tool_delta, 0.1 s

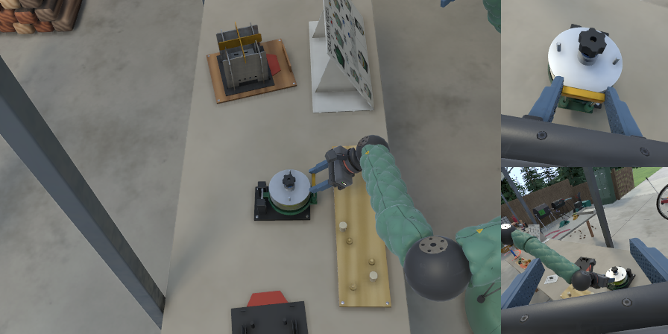R 334 924 1091, -74 7 -66, -66 12 75, 110. L 44 1348 829, -74 67 3, 4 0 100, 53. Camera 1484, -9 83 55, 99 10 0

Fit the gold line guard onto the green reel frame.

R500500500500500500500 L497499502500500500494
